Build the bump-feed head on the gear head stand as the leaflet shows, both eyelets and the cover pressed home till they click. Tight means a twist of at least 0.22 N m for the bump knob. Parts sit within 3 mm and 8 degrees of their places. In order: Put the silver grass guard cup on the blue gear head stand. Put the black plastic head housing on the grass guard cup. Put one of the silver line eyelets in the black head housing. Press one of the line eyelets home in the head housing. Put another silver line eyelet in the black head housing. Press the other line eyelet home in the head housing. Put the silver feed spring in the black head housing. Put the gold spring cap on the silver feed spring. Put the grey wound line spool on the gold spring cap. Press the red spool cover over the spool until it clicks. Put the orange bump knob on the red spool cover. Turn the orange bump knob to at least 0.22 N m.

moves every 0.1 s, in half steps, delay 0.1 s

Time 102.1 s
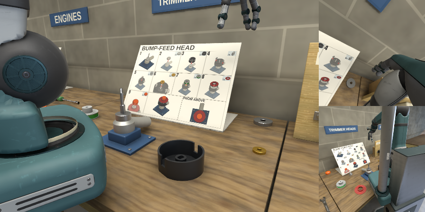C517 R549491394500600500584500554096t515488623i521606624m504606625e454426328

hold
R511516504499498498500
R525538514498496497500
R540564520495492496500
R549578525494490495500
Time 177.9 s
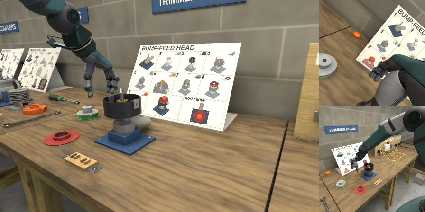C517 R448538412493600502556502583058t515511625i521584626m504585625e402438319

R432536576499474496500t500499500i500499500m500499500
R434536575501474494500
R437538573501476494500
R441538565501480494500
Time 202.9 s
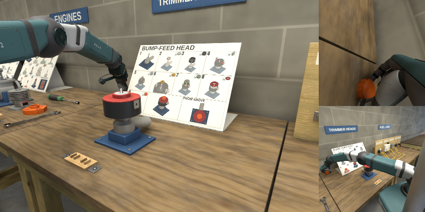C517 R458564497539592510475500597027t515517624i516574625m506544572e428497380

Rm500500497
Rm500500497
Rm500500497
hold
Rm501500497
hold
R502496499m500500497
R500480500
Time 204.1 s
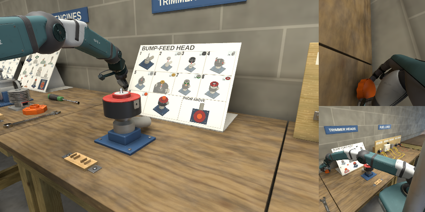C517 R458560497539592510475500597027t515517624i515574625m506544563e428494380

hold
B496500500
B483500500
B469500500
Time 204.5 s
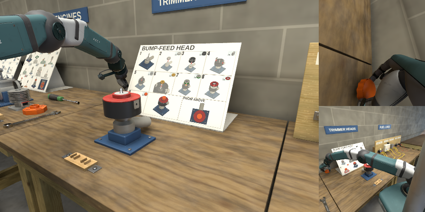C517 R458560497539592510475500597027t515517624i515574625m506545563e428494380

B461500500
B465500500
B479500500
hold
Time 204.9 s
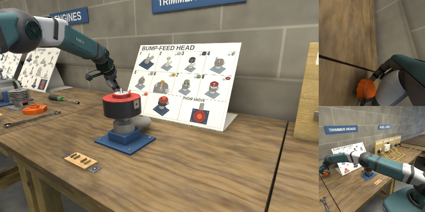C517 R446559489539592510475500597027t515517624i515574625m506545563e416494372

hold
hold
hold
hold
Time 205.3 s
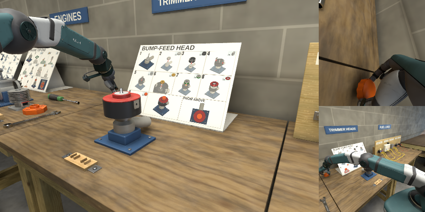C517 R445560488539592510475500597027t515517624i515574625m506545563e415494371

hold
R503470488
R507438470500502500500
R513422445500504500500
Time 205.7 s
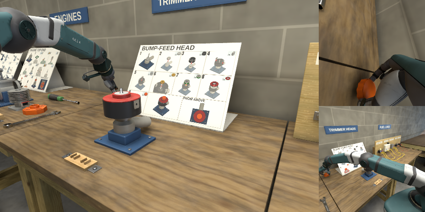C517 R445558488539592510475500597027t515517624i515574625m506545563e415491371

R519428423500506500500
R523436410500506500500
R524442402498508501500
R526452398498510501500
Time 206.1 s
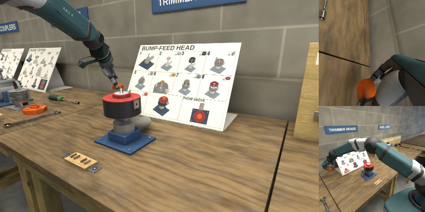C517 R449543473540591509478499598027t515517624i515574625m506545563e415466360

R527456397498510501500
R529460396497510500500
R528464394497510500500
R529468393497512500500
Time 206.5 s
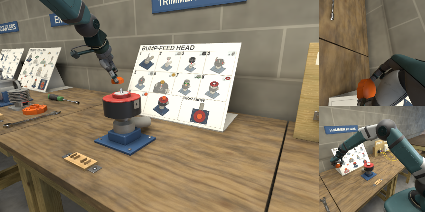C517 R454533452540591507485499599027t515517624i515574625m506545563e414448344

R531470392498512501500
R531472392498514501500
R531474392498514501500
R531478389497514500500
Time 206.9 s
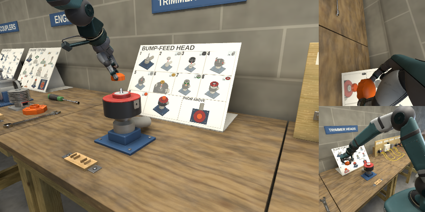C517 R459527430540591504493499600027t515517624i515574625m506545563e412437328

R533480388497514500500
R534482389498516501500
R533486390498518501500
R532492393498518501500
